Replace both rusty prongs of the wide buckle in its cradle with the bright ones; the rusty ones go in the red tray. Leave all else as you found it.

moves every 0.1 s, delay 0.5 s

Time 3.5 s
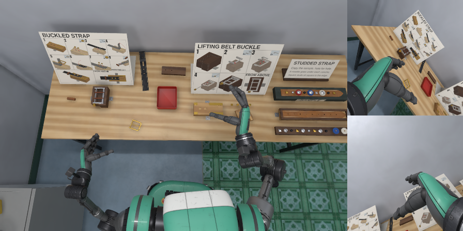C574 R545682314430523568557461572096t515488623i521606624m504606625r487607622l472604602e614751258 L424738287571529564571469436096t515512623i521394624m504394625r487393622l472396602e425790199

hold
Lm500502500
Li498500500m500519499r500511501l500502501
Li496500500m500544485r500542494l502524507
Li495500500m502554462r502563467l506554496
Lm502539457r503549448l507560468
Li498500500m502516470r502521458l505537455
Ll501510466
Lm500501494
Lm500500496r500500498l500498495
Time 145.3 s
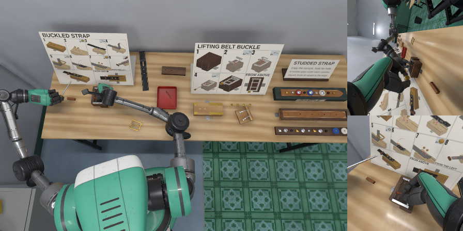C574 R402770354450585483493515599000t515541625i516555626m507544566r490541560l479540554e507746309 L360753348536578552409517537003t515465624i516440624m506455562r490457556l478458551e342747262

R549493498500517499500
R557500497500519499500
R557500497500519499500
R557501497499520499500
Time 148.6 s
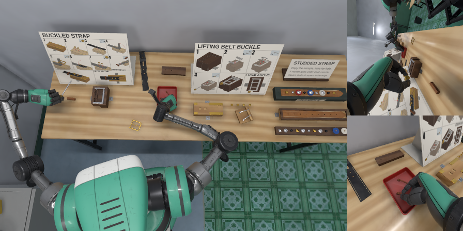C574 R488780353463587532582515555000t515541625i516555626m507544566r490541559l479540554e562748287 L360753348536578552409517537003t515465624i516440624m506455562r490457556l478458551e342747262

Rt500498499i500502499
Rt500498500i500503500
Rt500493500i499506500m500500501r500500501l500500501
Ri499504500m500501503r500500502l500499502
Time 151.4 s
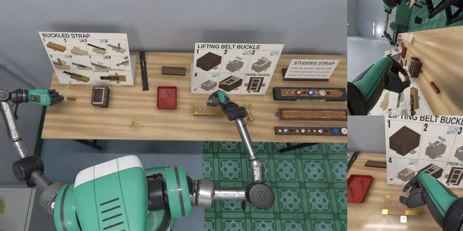C574 R554761343450586505522507597005t515532625i515562625m506544574r490540566l478539559e583719232 L360753348536578552409517537003t515465624i516440624m506455562r490457556l478458551e343746262

R553504493502482500500
R548505493502484500500
R543507494501486500500
R530513495500489500500
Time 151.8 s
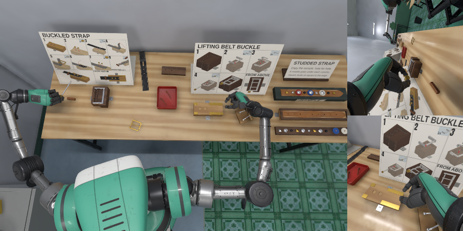C574 R576762340449586495497504600005t515532625i515562625m506544574r490540566l478539559e583723236 L360753348536578552409517537003t515465624i516440624m506455562r490457556l478458551e343746262

R515521498
R505520499500498499500
hold
hold
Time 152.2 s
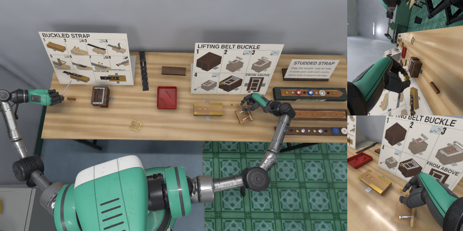C574 R596764337451586486474501597005t515532625i515562625m506544574r490540566l478539559e582728252 L360753348535578552409517537003t515465624i516440624m506455562r490457556l478458551e343746262

hold
hold
R497507501501501500500
R495514502502502500500
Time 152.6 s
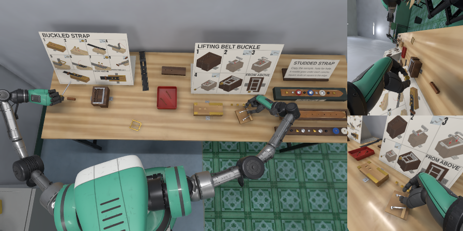C574 R600771336451586484469500595005t515532625i515562625m506544574r490540566l478539559e581730258 L360753348535578552409517537003t515465624i516440624m506455562r490457556l478458551e343746262

R496516502
R498514501501501500500
R499512501
R499510500
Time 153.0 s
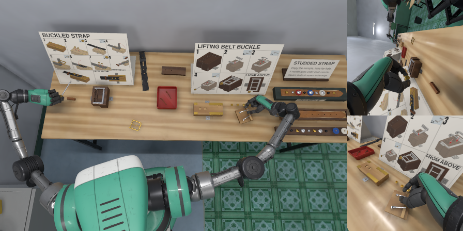C574 R600772337452586484469500595005t515532625i515562625m506544574r490540566l478539559e581730258 L360753348536578552409517537003t515465624i516440624m506455562r490457556l478458551e343746262

R499505500
hold
hold
hold
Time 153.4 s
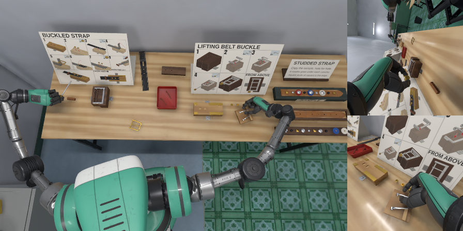C574 R599778337451586486471499596005t515532625i515562625m506544574r490540566l478539559e581731256 L360753348536578552409517537003t515465624i516440624m506455562r490457556l478458551e343746262

Rt500506500i500495500
hold
Rt500506500i501495500
Rt500506500i501494500
Rt500505500i501495500
Rt500504499i500497499
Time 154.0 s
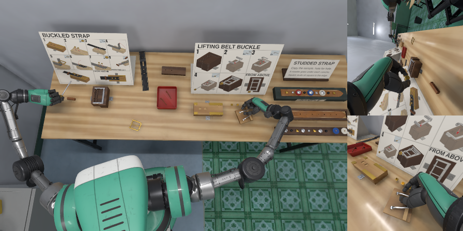C574 R598779337451586486471499596005t515533625i515562625m506544574r490540566l478539559e581731256 L360753348536578552409517537003t515465624i516440624m506455562r490457556l478458551e343746262

Rt501508497i501494497m500500498r500500498l501500499
Rm500500497r500500497l501500497
R500498500t501508498i501492498m500500497r500500497
R500494499m500500497r500500497l500500497
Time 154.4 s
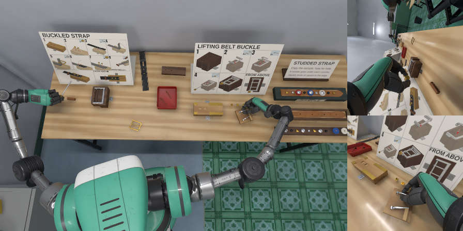C574 R598779337451586486471499596000t515539625i516556626m506544574r490540566l478539559e581731256 L360753348536578552409517537003t515465624i516440624m506455562r490457556l478458551e343746262

R500488499
R500483500m500500497r500501498l500501498
R500485500
R500492500
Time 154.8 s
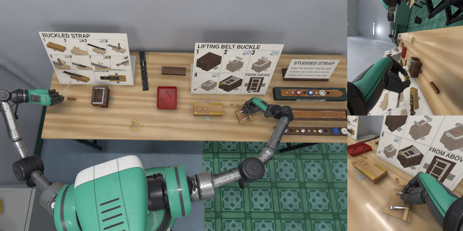C574 R598779337451586486471499596000t515541625i516556626m506544572r490540564l479539557e581731256 L360753348536578552409517537003t515465624i516440624m506455562r490457556l478458551e343746262

Rt501508497m500500498r500501498l500501499
R500499499500500501500
hold
hold
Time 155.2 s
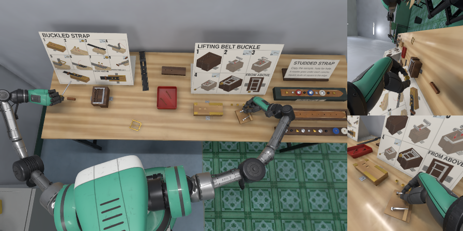C574 R598774337451586486471499596000t515540625i516555626m506544568r490540561l479540555e581730255 L360753348536578552409517537003t515465624i516440624m506455562r490457556l478458551e343746262

R500500500
R496493500
R489479501
R476475502501501500500
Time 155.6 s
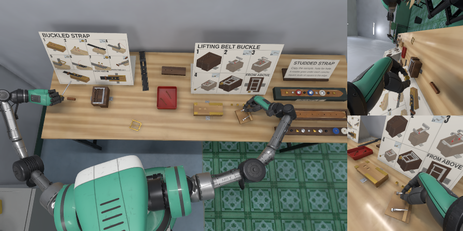C574 R598773337451586486471498596000t515541625i516556626m506544566r490541559l478541554e582730255 L360753348536578552409517537003t515465624i516440624m506455562r490457556l478458551e343746262

R459483503501502500500
R448492503501503501500e504493468
R444495504501504501500
R444496505501504501500
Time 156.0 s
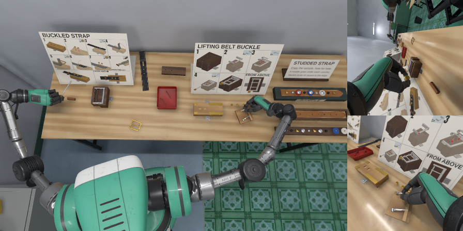C574 R597770337451586486471499596000t515541625i516556626m506544566r490541559l478541554e582729254 L360753348535578552409517537003t515465624i516440624m506455562r490457556l478458551e343746262

R444496505501503501500
R444496504501503501500
R444495504501503501500
R444495504501503501500
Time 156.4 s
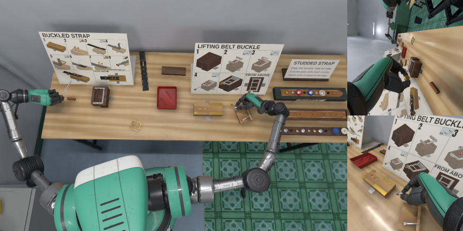C574 R580765339450586489474497596000t515541625i516556626m506544566r490541559l478541554e583726242 L360753348536578552409517537003t515465624i516440624m506455562r490457556l478458551e342747262

R444496504501503501500
R444497504501504501500
R445497504502504501500
R444498504502503501500
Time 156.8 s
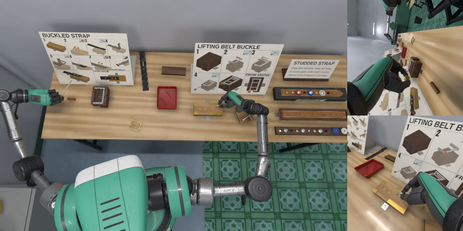C574 R557763341449586492478496598000t515541625i516556626m506544566r490541559l478541554e583723237 L360753348536578552409517537003t515465624i516440624m506455562r490457556l478458551e342747262

R444499505501503500500
R444500505501503500500
R444499505501503501500
R444500504501503501500
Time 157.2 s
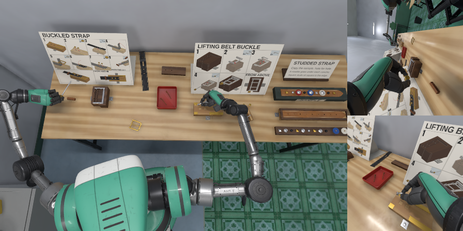C574 R531762343448585496484495599000t515541625i516556626m506544566r490541559l478541554e583722239 L360753348535578552409517537003t515465624i516440624m506455562r490457556l478458551e342747262

R444500504501504501500
R444500504501504501500
R444499504501504500500e483519545
R444499504501504500500
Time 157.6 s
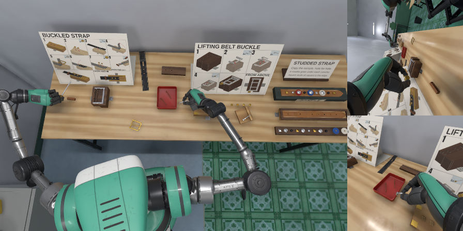C574 R508762345448585499487493599000t515541625i516556626m506544566r490541559l478541554e583726249 L360753348535578552409517537003t515465624i516440624m506455562r490457556l478458551e342747262

R444499504502503500500
R444502504501503500500
R444501505501504500500
R444502504501504501500e459513542
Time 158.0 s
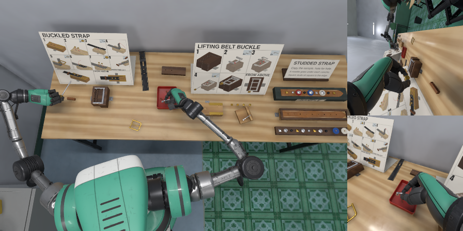C574 R487762346447585502492493599000t515541625i516556626m506544566r490541559l478541554e578734266 L360753348535578552409517537003t515465624i516440624m506455562r490457556l478458551e342747262

R444502504502503501500
R445501504502503500500
R445502503501503500500
R444502503501504500500t501507498e447504527
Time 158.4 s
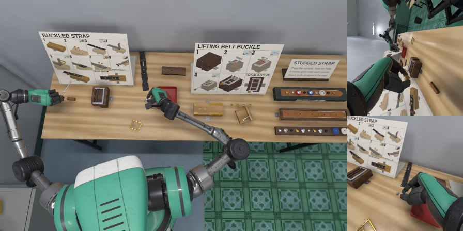C574 R464762348447585505496491600000t515541625i516556626m506544566r490541559l478541554e564742286 L360753348535578552409517537003t515465624i516440624m506455562r490457556l478458551e343746262

R444502504502504500500e446501523
R444501504502503500500e445500518
R445502504501503500500e445500513
R449504504501503501500e448499508
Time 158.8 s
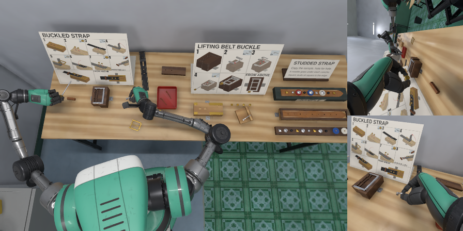C574 R438763350447584509501490599000t515541625i516556626m506544566r490541559l478541554e545747300 L360753348535578552409517537003t515465624i516440624m506455562r490457556l478458551e343746262

R456508503501503501500
R469511502
R486515501501501500500
R498513501
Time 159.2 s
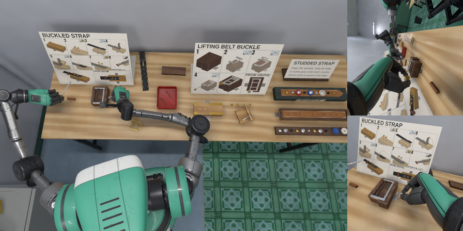C574 R418763351448584513505488599000t515540625i516555626m506544566r490541559l478541554e522747308 L360753348535578552409517537003t515465624i516440624m506455562r490457556l478458551e342747262

hold
hold
hold
hold
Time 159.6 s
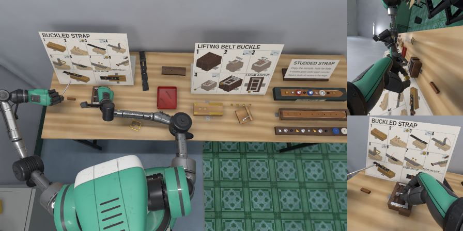C574 R401767352448584515509488599000t515540625i516555626m506544566r490541559l478541554e508748309 L360753348535578552409517537003t515465624i516440624m506455562r490457556l478458551e342747262

hold
R501501498504502501500
R501501496508503501500
R501501496507502500500
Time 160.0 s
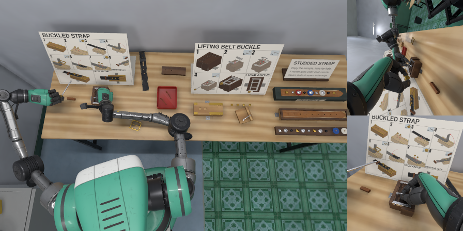C574 R402769353448584516509487599000t515540625i516555626m506544566r490541559l478541554e509749309 L360753348536578552409517537003t515465624i516440624m506455562r490457556l478458551e343747262

hold
hold
R500500500
hold
hold
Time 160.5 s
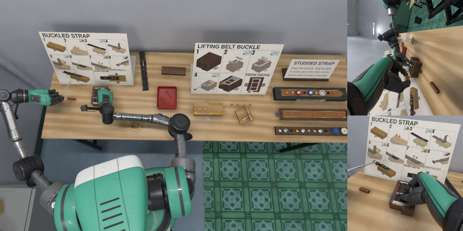C574 R402770352448582523512481597000t515540625i516555626m506544566r490541559l478541554e509750308 L360753348536578552409517537003t515465624i516440624m506455562r490457556l478458551e342747262

hold
R500500500
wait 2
R500501500
R500502500
R500503500
R501502500
R501502500
